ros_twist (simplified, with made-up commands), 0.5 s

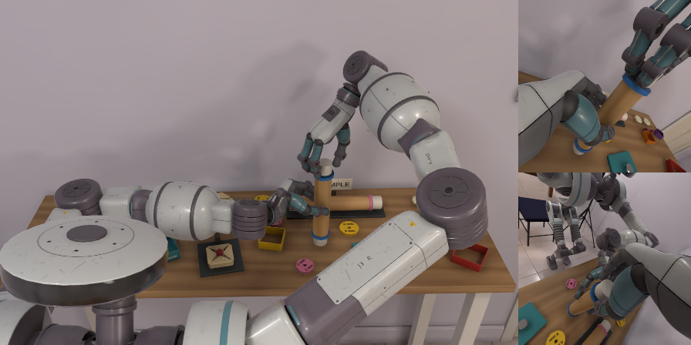R 656 -409 272, 3 1 -100, -52 85 0, 46, tips 22 25 153, 34 91 154, 9 91 154. L 657 -399 142, 17 -88 -45, -98 -18 -1, 36, tips 22 -29 153, 34 -85 154, 9 -86 154. Camera -388 -297 1015, 81 5 -59, 3 -100 -3

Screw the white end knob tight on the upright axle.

right_twist: {linear: {x: 0.002, y: 0.000, z: 0.000}, angular: {x: 0.01, y: 0.01, z: 0.62}}
right_gripper: {position: 0.046}
right_thumb: {thumb_x: 0.000, thumb_y: 0.000, thumb_z: 0.000}
right_index: {index_x: 0.000, index_y: 0.000, index_z: 0.000}
right_middle: {middle_x: 0.000, middle_y: 0.000, middle_z: 0.000}
left_twist: {linear: {x: 0.000, y: 0.000, z: 0.000}, angular: {x: 0.00, y: 0.00, z: 0.00}}
left_gripper: {position: 0.021}
left_thumb: {thumb_x: 0.000, thumb_y: 0.000, thumb_z: 0.000}
left_index: {index_x: 0.000, index_y: 0.000, index_z: 0.000}
left_middle: {middle_x: 0.000, middle_y: 0.000, middle_z: 0.000}
